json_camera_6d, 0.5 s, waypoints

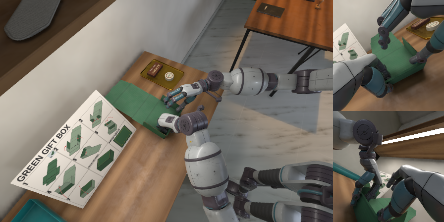R 29 -26 834, -72 60 35, -55 -19 -81, 74, tips 27 -2 153, 30 93 155, 6 93 154. L 13 93 860, 3 49 87, 89 38 -25, 5, tips 22 -44 153, 30 -69 153, 6 -70 154. Base. Camera 830, -3 -50 -87
{"right": {"position": [0.029, -0.026, 0.834], "rotation": [0.420, 0.776, -0.471, -0.553, -0.192, -0.810], "gripper": 0.074, "thumb": [0.027, -0.002, 0.153], "index": [0.030, 0.093, 0.155], "middle": [0.006, 0.093, 0.154]}, "left": {"position": [0.013, 0.093, 0.860], "rotation": [0.455, -0.781, 0.428, 0.890, 0.383, -0.246], "gripper": 0.005, "thumb": [0.022, -0.044, 0.153], "index": [0.030, -0.069, 0.153], "middle": [0.006, -0.070, 0.154]}, "base": [0.000, 0.000, 0.000]}

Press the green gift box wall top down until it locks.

{"right": {"position": [0.029, -0.024, 0.837], "rotation": [0.422, 0.776, -0.468, -0.547, -0.194, -0.814], "gripper": 0.053, "thumb": [0.020, 0.021, 0.152], "index": [0.030, 0.094, 0.155], "middle": [0.006, 0.093, 0.154]}, "left": {"position": [0.013, 0.094, 0.861], "rotation": [0.454, -0.782, 0.427, 0.891, 0.380, -0.249], "gripper": 0.000, "thumb": [0.022, -0.049, 0.152], "index": [0.030, -0.069, 0.153], "middle": [0.006, -0.068, 0.154]}, "base": [0.000, 0.000, 0.000]}
